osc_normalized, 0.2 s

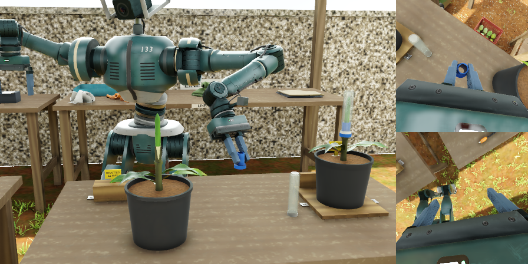R 325 -354 315, 0 0 -100, 0 -100 0, 110. L 517 437 174, 49 41 -77, 63 -77 -1, 22. Base. Camera 1563 490 493, -96 -16 -23, -16 99 0

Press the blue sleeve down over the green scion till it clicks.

[0.000, 0.000, 0.000, 0.000, 0.000, 0.000, -1.00, 0.111, -0.175, 0.212, 0.000, 0.000, -0.084, 0.69, 0.000, 0.000, 0.000]
